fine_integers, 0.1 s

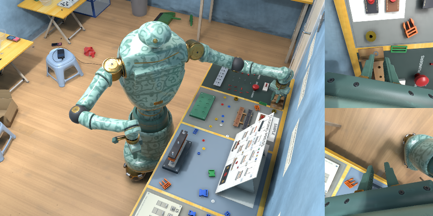R 492 -266 119, 0 0 -100, -100 -1 0, 27. L 388 693 62, -1 -2 -100, -89 -45 1, 23. Base. Camera 1425 -498 1479, -63 26 -73, 38 93 1
49197,-26649,11855,22304,-22120,90,2703,38837,69296,6153,26634,-16350,41,2345,0,0,0

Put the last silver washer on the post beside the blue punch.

49200,-26672,11837,22301,-22116,87,2703,38969,69888,5698,26684,-16541,-114,2346,7,-9,-1
